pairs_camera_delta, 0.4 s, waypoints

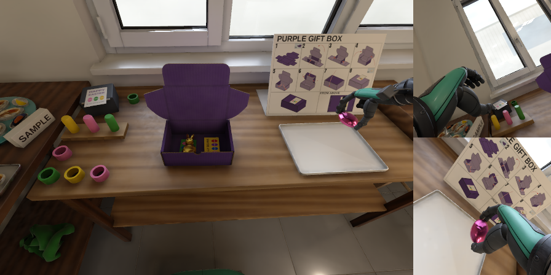R 475 -66 592, 0 65 76, -16 -75 64, 65, tips 15 7 125, 24 87 126, 7 87 125, -10 42 56, -22 42 51. L -431 -13 322, 25 -27 93, 4 96 26, 55, tips 15 -12 124, 21 -82 126, 4 -82 126, -13 -83 121, -27 -85 109. Base. Head -3 40. Camera 502, 1 -66 -75

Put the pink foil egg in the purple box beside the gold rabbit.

R: position x=-142 y=+8 z=-40 rotation rx=+0.1 ry=-9.3 rz=-10.6 grip=-14 thumb thumb_x=+0 thumb_y=+6 thumb_z=+0 index index_x=+0 index_y=-2 index_z=+0 middle middle_x=+0 middle_y=-4 middle_z=-1 ring ring_x=+0 ring_y=-1 ring_z=+1 little little_x=+0 little_y=+0 little_z=+0 | L: position x=+0 y=+0 z=+0 grip=+1 thumb thumb_x=+0 thumb_y=+1 thumb_z=+1 index index_x=+0 index_y=+0 index_z=+0 middle middle_x=+0 middle_y=+0 middle_z=+0 ring ring_x=+0 ring_y=+0 ring_z=+0 little little_x=+0 little_y=+0 little_z=+0 | base forward=+0 left=+0 turn_left=+0.0
